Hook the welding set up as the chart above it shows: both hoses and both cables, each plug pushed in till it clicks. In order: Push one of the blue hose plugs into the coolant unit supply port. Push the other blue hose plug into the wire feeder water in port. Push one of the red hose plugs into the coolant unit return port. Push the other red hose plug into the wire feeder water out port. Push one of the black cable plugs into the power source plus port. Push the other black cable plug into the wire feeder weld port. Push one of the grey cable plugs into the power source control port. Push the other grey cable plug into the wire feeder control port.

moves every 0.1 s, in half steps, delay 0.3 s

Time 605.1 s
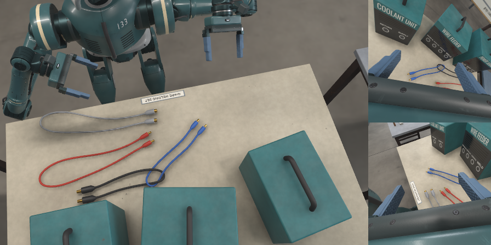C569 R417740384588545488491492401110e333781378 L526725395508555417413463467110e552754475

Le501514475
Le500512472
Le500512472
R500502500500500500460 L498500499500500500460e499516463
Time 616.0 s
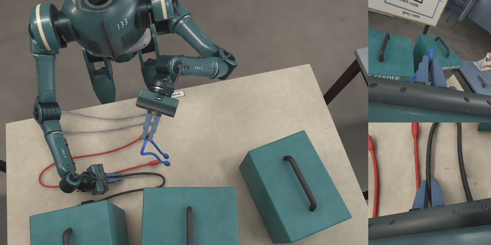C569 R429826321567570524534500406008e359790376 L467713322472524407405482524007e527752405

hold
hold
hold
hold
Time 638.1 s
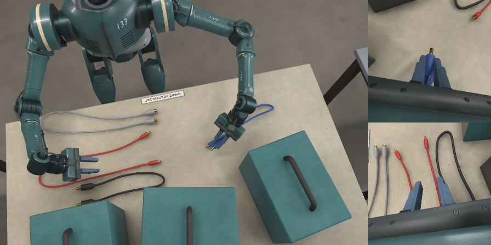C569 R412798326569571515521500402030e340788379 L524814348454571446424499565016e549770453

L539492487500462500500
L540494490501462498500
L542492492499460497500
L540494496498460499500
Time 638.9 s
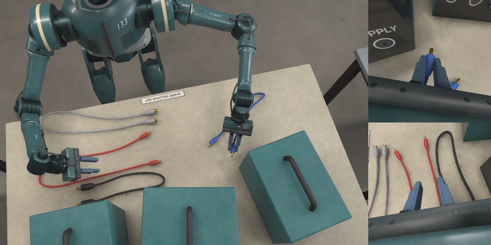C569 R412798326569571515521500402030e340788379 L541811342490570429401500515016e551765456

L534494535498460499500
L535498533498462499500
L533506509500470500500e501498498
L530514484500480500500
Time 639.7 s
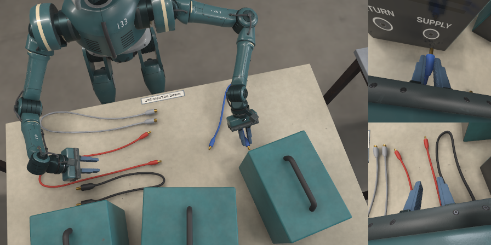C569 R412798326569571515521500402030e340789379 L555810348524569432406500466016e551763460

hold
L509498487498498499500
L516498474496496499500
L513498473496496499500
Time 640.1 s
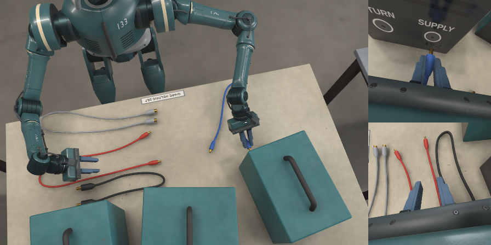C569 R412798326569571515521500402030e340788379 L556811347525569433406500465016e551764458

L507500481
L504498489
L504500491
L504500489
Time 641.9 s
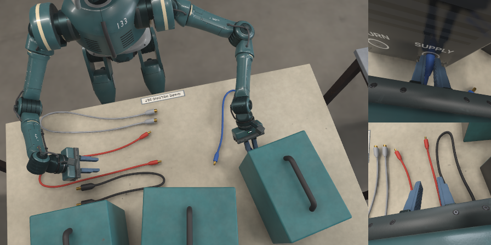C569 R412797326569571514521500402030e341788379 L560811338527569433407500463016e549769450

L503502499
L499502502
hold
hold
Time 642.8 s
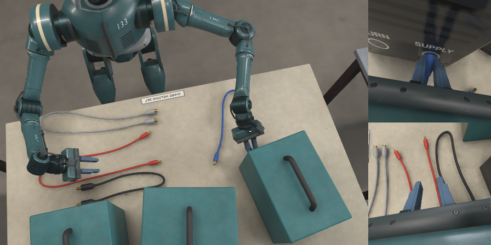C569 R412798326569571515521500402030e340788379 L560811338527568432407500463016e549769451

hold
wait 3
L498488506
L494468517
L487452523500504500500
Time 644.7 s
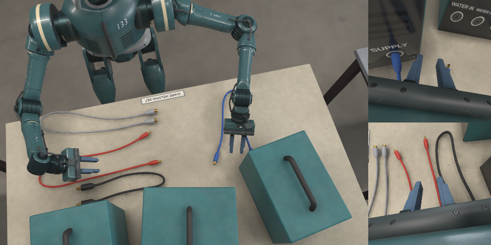C569 R412798326569571515521500402030e340788379 L541804339493567426400500510028e551765454

L462542520502520501500
L480538503501510503500
L493520497
hold
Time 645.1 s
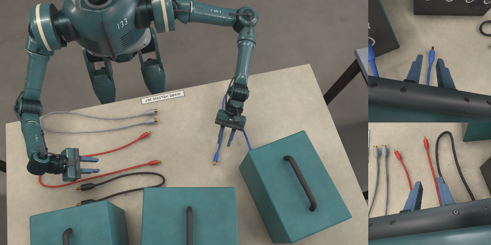C569 R412798326569571515521500402030e340788379 L530809348477567430405500532028e552762461

hold
L493514484501496498500
L487530467503492497500
L483540461503490497500
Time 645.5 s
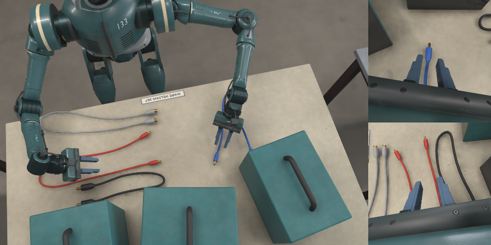C569 R412798326569571515521500402030e340788379 L528813348474567430406499534028e551764460

L488538463503490497500e487528461
L491534473e490518470
L495530481
L496530488
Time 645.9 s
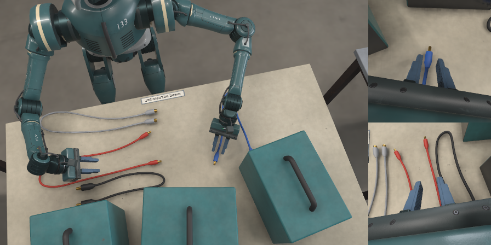C569 R412798326569571515521500402030e340788379 L526819342479569431404500529028e550769455

L497528490
L498516493
L499506497
hold
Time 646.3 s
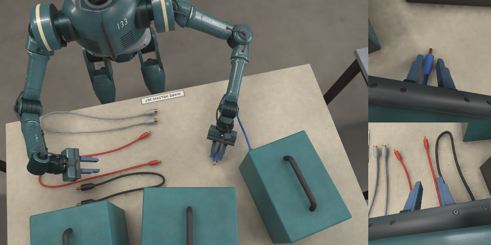C569 R412798326569571515521500402030e340788379 L524826338480569431404501528028e547773450

L500502500500498500472
hold
hold
hold
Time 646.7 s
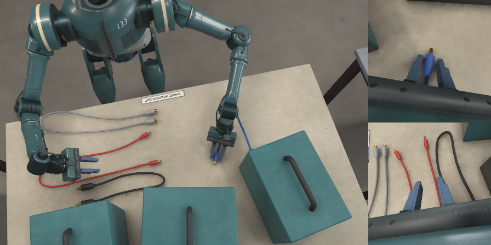C569 R412798326569571515521500402030e340788379 L524827338480569431404500528025e547774449

hold
hold
L505478504
L504452506500498500500
L501434485500492500500
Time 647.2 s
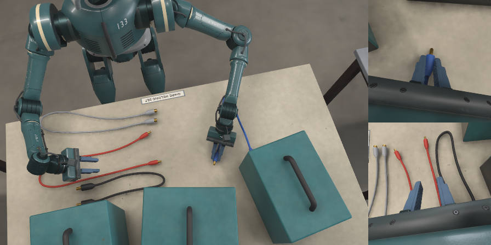C569 R412798326569571515521500402030e340788379 L524827338480569430404500527016e547774449

L499436463500482500500
L495446434500476500500
L493460418501472498500
L494474416501474498500
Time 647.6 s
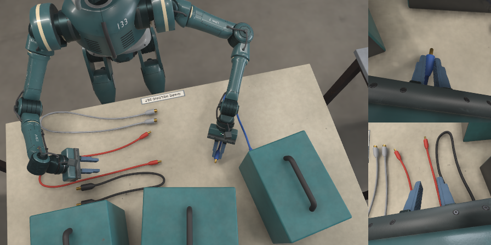C569 R412798326569571515521500402030e341788379 L525819337482569430403501525016e548771450

L494484421500478500500
L498498433500486500500
L499508446
L499508470498498499500
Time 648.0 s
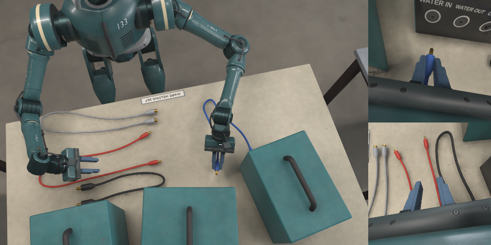C569 R412798326569571515521500402030e340788379 L523810322495570429400500507016e543774435

hold
L500500500
hold
L501500498
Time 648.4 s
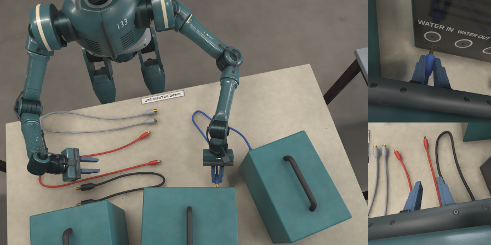C569 R412798326569571515521500402030e340788379 L523811311500570429400500501016e536776425

L503500486500498500500
L504498472497498501500
L504498472498498499500
L501500481
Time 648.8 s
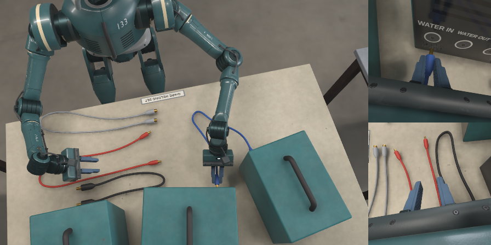C569 R412798326569571515521500402030e340788379 L523811311500570428400500500016e536776425

L501500487
L500500489
L501498487
L501498487
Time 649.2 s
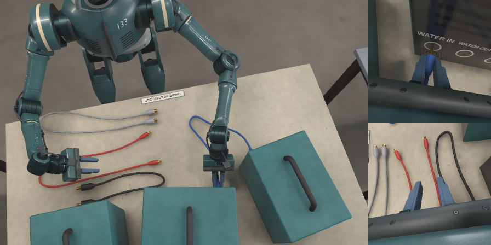C569 R412798326569571515521500402030e340788379 L524811306501569428400500499016e533776421

L500500489
hold
hold
L502502494
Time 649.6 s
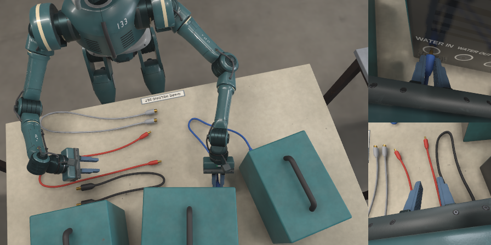C569 R412798326569571515521500402030e340788379 L524810304501569428400500499016e532776419

hold
L502500490
L501500481
L501500475
L502500473
L501502470
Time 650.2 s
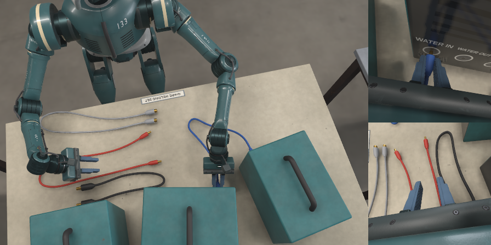C569 R412798326569571515521500402030e340788379 L524810303501569428400500499016e531775417

L502502477
L502500484
L502500494
L501500503
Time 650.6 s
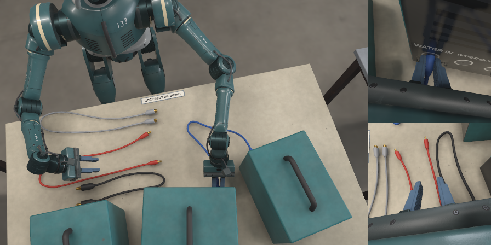C569 R412797326569571514521500402030e341788379 L524810301501570429400500500016e529775415

L502500507
hold
L500500506
hold
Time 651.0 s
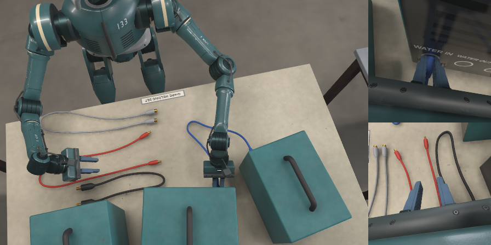C569 R412798326569571515521500402030e340788379 L524810300500569428400500500013e530775416

hold
L502500507500500500513
hold
hold
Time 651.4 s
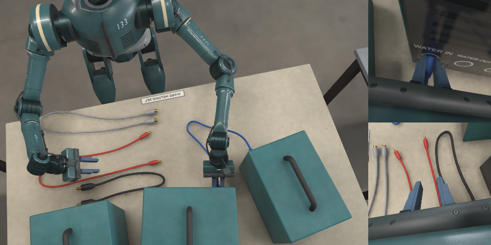C569 R412798326569571515521500402030e340788379 L524810300501569427400501499016e530775416

hold
L498502499502500501500
L499500502504500501500
L499498504506502500500
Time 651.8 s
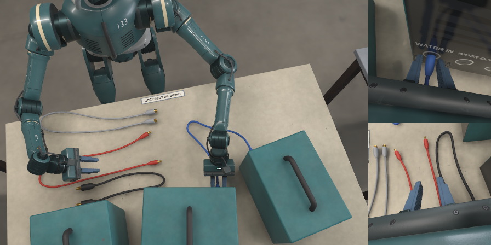C569 R412798326569571515521500402030e341788379 L524810301501568427400501499029e530775417

hold
L499498502502502501500
L500500500
L500500500500500500471
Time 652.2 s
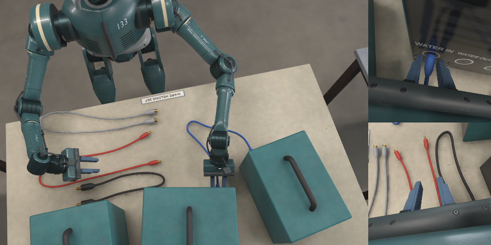C569 R412798326569571515521500402030e340788379 L524810302500571429400500500029e530775416

hold
hold
hold
hold
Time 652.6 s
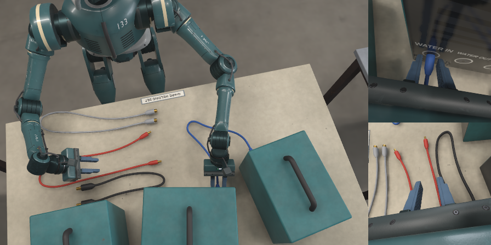C569 R412798326569571515521500402030e340788379 L524810302500571429400500500027e530775416

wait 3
L501500496
L502500490
L502500484
L502500477
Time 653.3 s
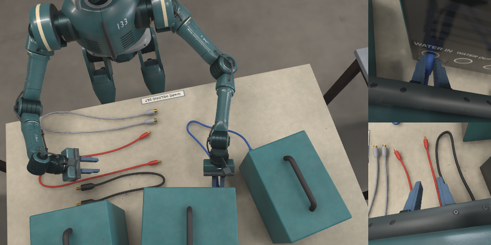C569 R412798326569571515521500402030e340788379 L523810302500571429400500500016e530775416

R501502498 L502502477
hold
hold
L502502479
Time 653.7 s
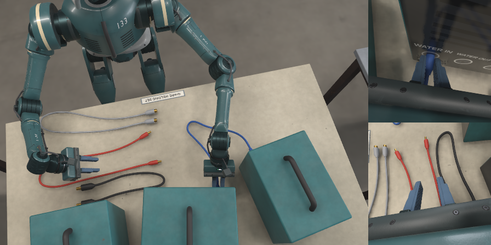C569 R412797326569571514521500402030e341788379 L523810301499572431400500501016e529774414

L501502485
L500502494
L501502498
L501500503
hold
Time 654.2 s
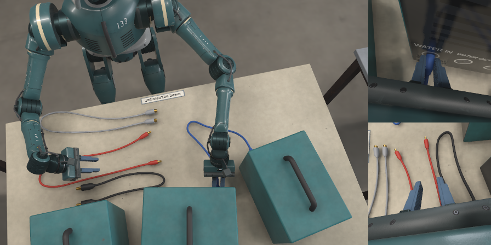C569 R412798326569571515521500402030e340788379 L524810301500572431400500500016e529774414

L499500502
hold
hold
R521506523501494498500 L501500503500500500515
R542512546500486496500
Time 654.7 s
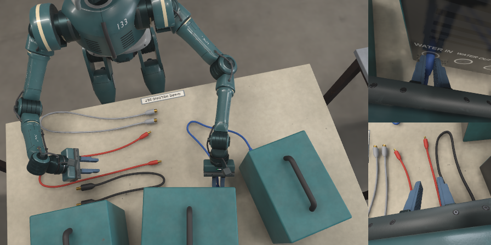C569 R412798326569571515521500402030e340788379 L524810301500571429400500500016e530775416

R560520568500480496500e524532516
R565522576501478496500e528534517 L499496504
R568524584502476494500e530534518 L498480512
R568524586502476494500 L500460523
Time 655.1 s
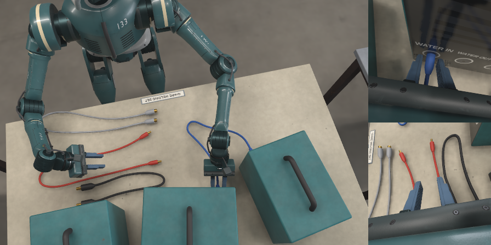C569 R418799332570569519527499404030e342790380 L524810302500571429400500500031e530775416

R563530582502478494500 L500448534
R557536574503482497500 L497448542500502500500
R544542553503488497500 L488454558500506500500
R531544531501492498500 L479458576497512501505
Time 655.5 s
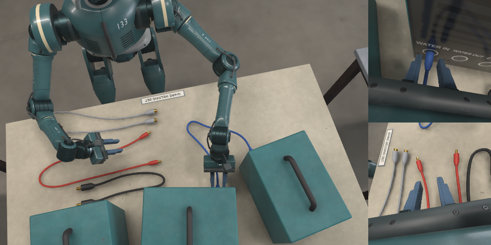C569 R432804350568567531543499409030e347797384 L524805305500571429400500500031e533773418

R514530514 L472466588497516501500
L471470592496516500500e544476581
R500500500 L472472590496516500500
L472474584497516503500
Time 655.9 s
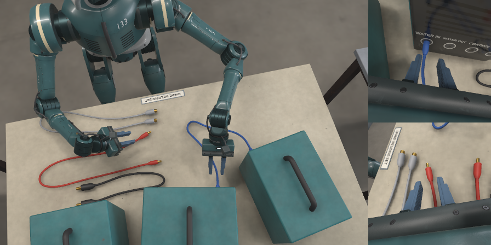C569 R440813359566565538550499413030e352802388 L521795319496570428400500506031e540771428

L476478572497514503500
L480484557499510502500
L488490532500506500500
L496498511
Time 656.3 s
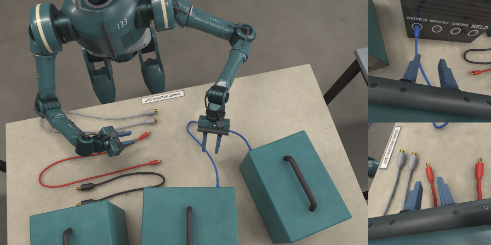C569 R440813360566565537550499413030e352803388 L515789337488567427401500517036e549765445

hold
hold
R517514511499498502500
R533526521
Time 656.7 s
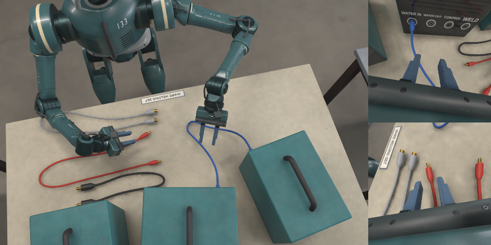C569 R440813359566565537550499413030e352803388 L513787343485567427402500520036e551763452

R541534527500496504500
R537534525499496504500
R531534519e524514509
R521534512499500502500e516514513
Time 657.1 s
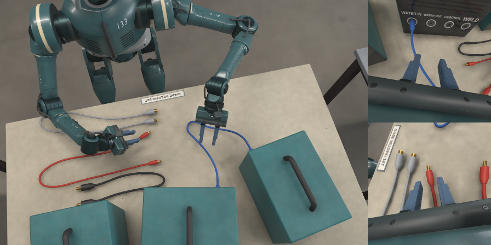C569 R445817362565566538551500414030e354804389 L513787343485567427402500520036e551763452

R513532509
R510528508
R505518504 L500500500
R502506501
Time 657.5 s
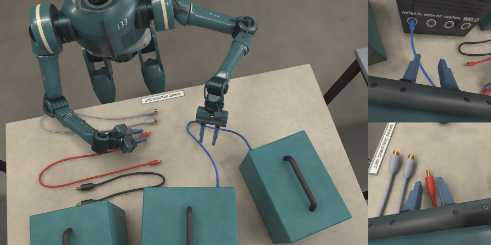C569 R451825366563567539552500415030e359806391 L513787343485567427402500520036e551763451

hold
R502504501500500500470
hold
hold
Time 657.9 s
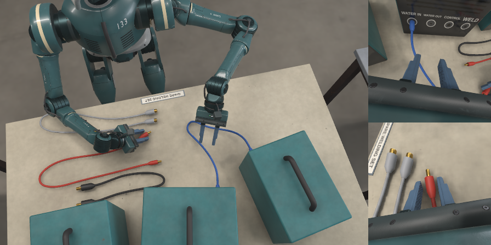C569 R451826366563567538552500415030e359807392 L513787343485567427402500520036e551763451

hold
hold
hold
R495476496
